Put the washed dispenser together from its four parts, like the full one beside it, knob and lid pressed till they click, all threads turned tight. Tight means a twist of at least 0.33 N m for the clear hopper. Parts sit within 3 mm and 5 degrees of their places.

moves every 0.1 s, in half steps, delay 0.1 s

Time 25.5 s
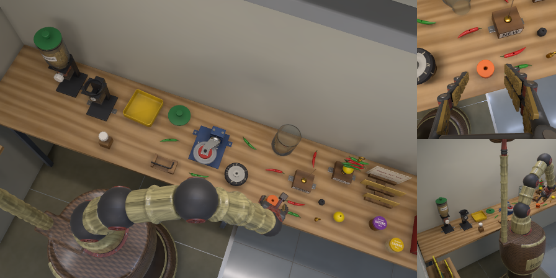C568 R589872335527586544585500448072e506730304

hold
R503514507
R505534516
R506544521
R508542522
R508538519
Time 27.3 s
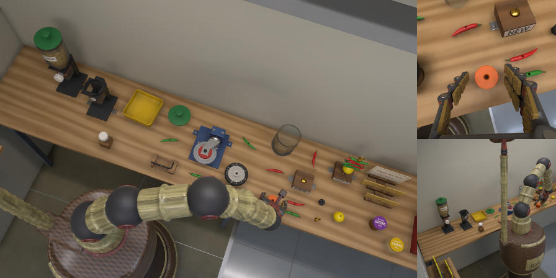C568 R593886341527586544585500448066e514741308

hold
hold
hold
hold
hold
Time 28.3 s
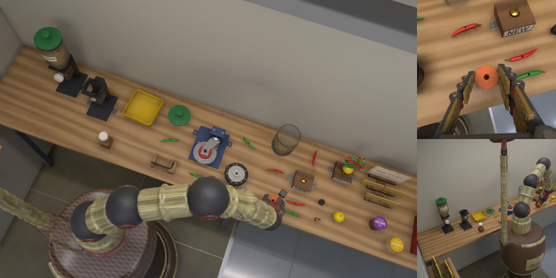C568 R593886341527586543585500448046e514741308

hold
hold
hold
R496496498
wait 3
R497460500500498497500
R497430500499492493500
R496432498497478487500
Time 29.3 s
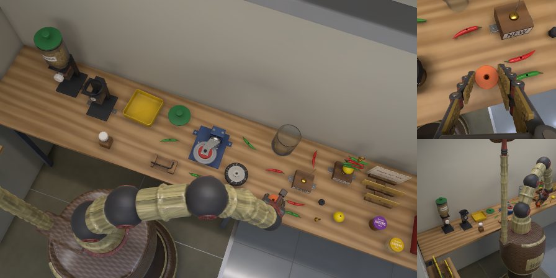C568 R593879341528585544586498450046e510736307

R495460497494462479500
R499484496492450471500
R499498496490440465500
R498502494487432459500
R497502493488430456500
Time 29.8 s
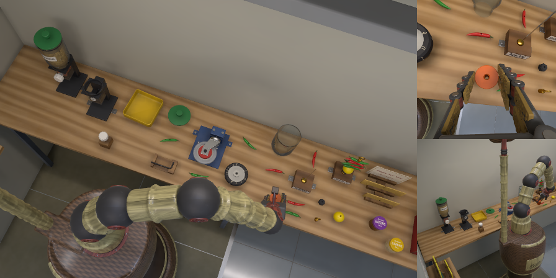C568 R593875340529582550595468498046e508736304

R495502494486428454500
R496502495488428453500
R496504495487430452500
R496504495488432450500e510526487
R496502495489432448500
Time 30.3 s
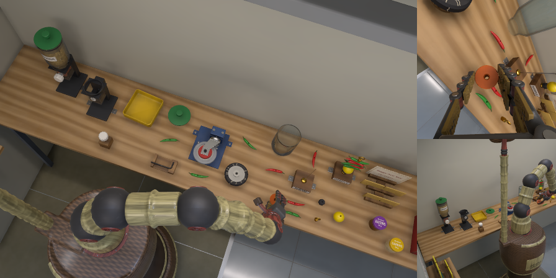C568 R592877339527576559553437556046e508742300

R495504494489434448500
R497502493489434445500
R497502493488436443500
R496504495489438442500
R497502497490438439500
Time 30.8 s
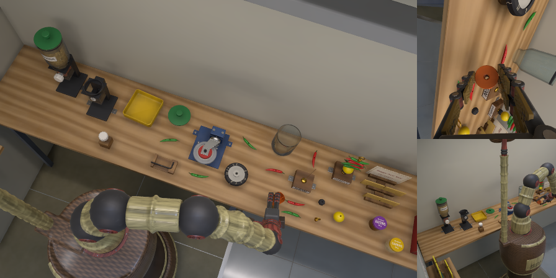C568 R592879338526569568475437573046e508750296

R498502494490440439500
R497502493491444438500
R496502495491446438500
R496502495491450441500
R496500495491456448500
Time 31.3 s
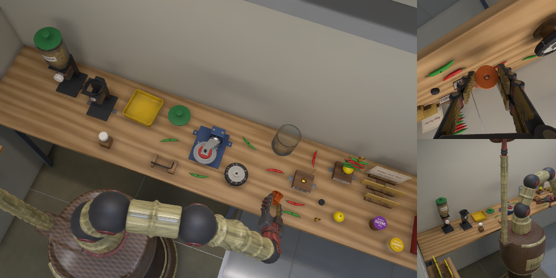C568 R592880336525561575415476547046e507758293

R496504495495464458500
R497520497497476471500
R497536500499486483500
R497526500
R497506500500500497500
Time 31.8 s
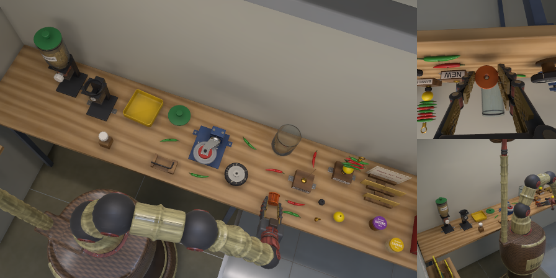C568 R592887336523557579404499529046e509766291

hold
hold
R497506497
R496516495
R496520495502500499500
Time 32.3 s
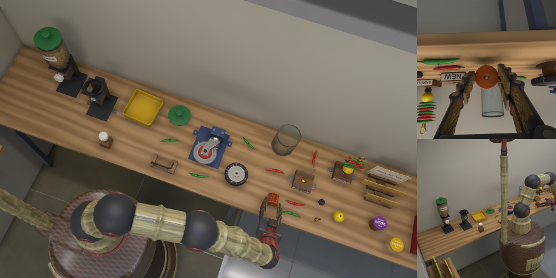C568 R591889336524557579404500529046e510768291

R496518495
R495510497
hold
hold
R497498500
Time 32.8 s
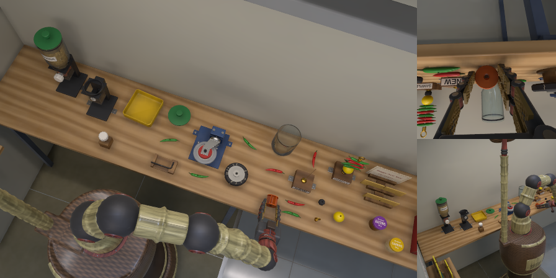C568 R591891335524556579404500529046e511770290

R497498500500498500522
hold
R499498498500500500500
hold
hold
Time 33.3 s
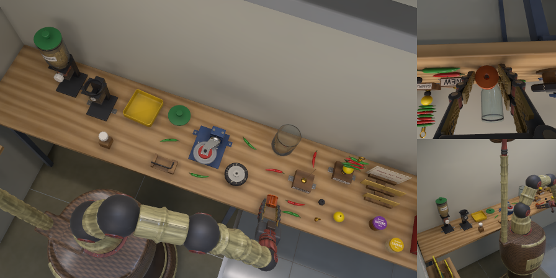C568 R591892335524556579404500529054e511771290

hold
hold
hold
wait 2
R496462495499500498500
R494432492494496499500
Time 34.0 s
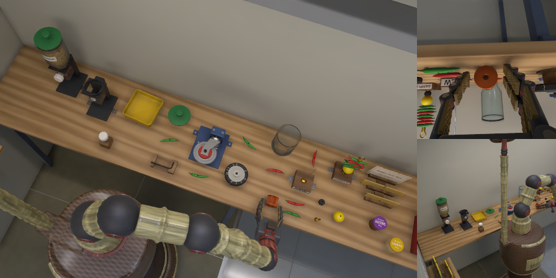C568 R591891335524556579404500529068e510769290

R491424492483488498500
R487442497470478498500
R489466506458468495500
R490486510449462494500
R488494510444460494500
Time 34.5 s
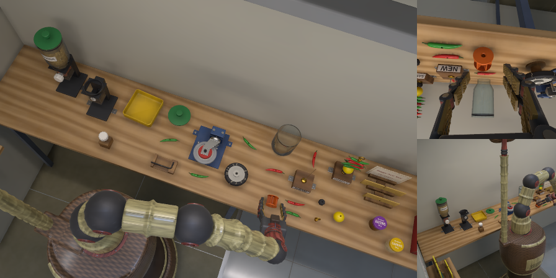C568 R589877335512574566401508509068e505752297

R488490510441460491500
R488488510442460488500
R489490509442458485500
R488490510441454481500
R490488513440452476500
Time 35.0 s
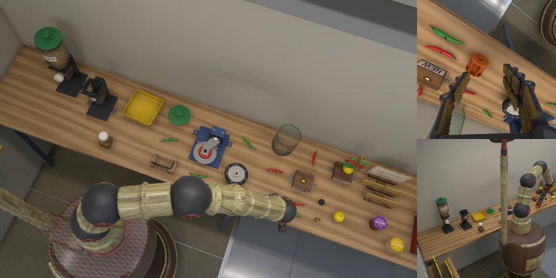C568 R586877337505598521407512466068e500742314

R488488514445448473500
R488486517448442470500
R487486518455438469500
R488486520463438470500
R487488518474444477500
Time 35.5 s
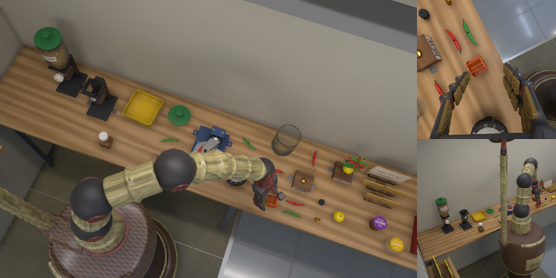C568 R584874342532593484441506420068e488738326

R490492516482452484500
R498502510488464489500
R503512507494476492500
R503510503496488495500
hold
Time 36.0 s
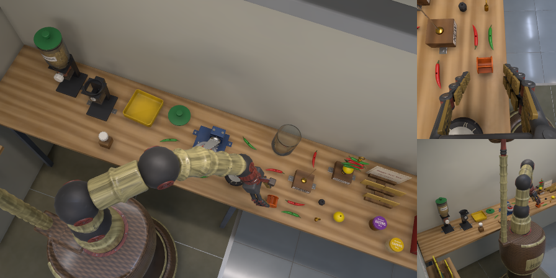C568 R583875345549586486472500404068e483740326

hold
hold
hold
hold
hold
R499496498
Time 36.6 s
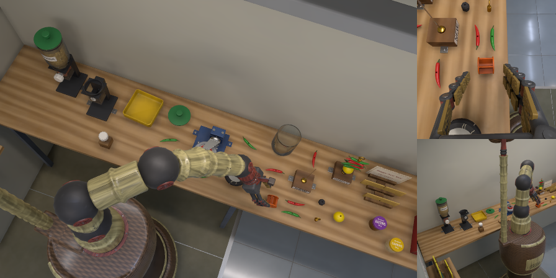C568 R583875345549586486473500404068e482740326

hold
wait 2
R511520494
R524542491
R529552492
R526544494
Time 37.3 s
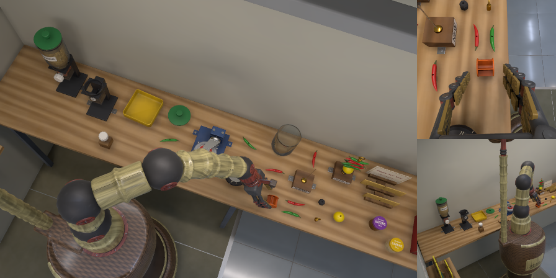C568 R587881344549586486473499404068e488746327

R513524494
hold
hold
hold
R497498500
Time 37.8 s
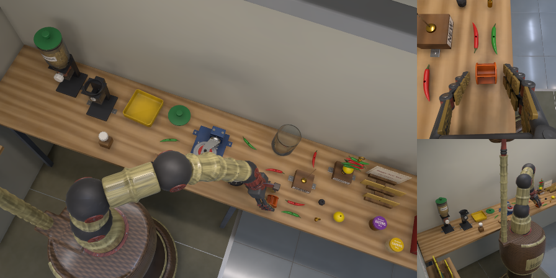C568 R590886343549586486473500404068e490749327

hold
hold
R498496501
hold
hold
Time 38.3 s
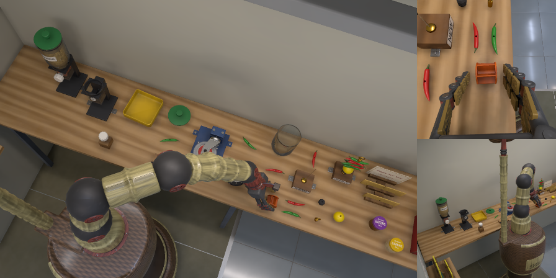C568 R590886344549586486473500404068e490750328

hold
R496496498500500500467
hold
R499496498
hold
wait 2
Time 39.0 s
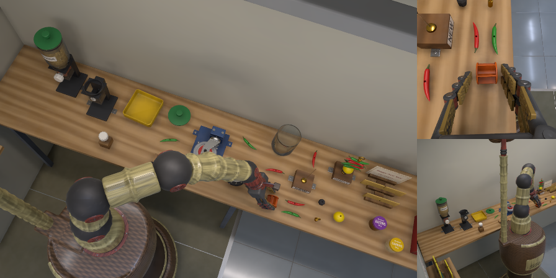C568 R590887343549586486473499404051e491750327

hold
hold
hold
hold
R497496500502500499490
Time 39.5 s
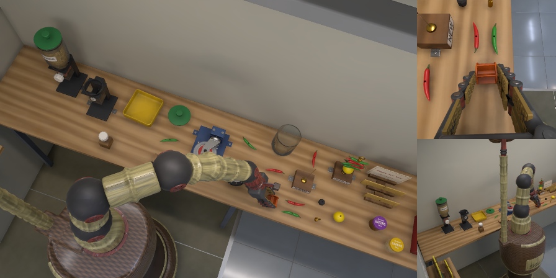C568 R590887343549586486473499404041e490750328

hold
hold
hold
hold
hold
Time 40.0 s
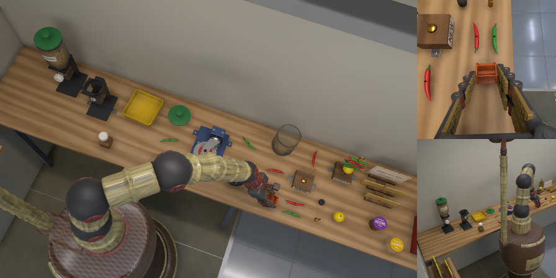C568 R590886343549586486473500404041e490750327

hold
hold
hold
R496494498
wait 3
R493462501
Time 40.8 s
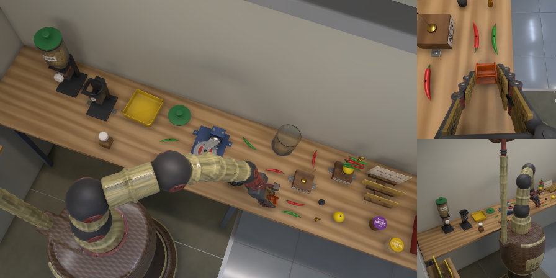C568 R590886343549586486473500404041e490749327

R488426504
R468406518501502502500
R444414529
R426430542503500503500
R414448549504500505500
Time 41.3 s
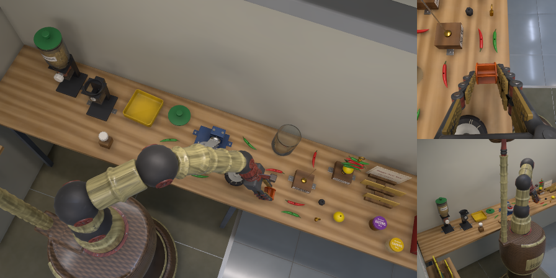C568 R579867350549586487472501404041e478733327

R410456551505500503500
R409460553505502503500
R406464552507502502500e438472499
R406464555508500501500e437476495
R403466555507500502500e441476494
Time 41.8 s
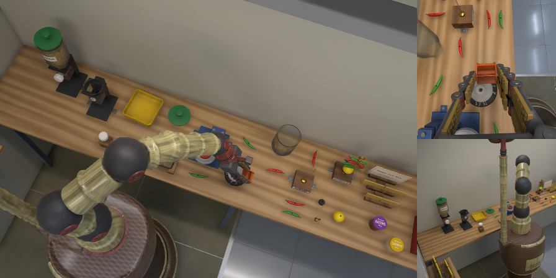C568 R554857364548587491471506404041e460724326

R404466556508500504500e445476493
R405472554509500505500e448480490
R405474554511498504500
R403474555511498504500
R403474555511500507500
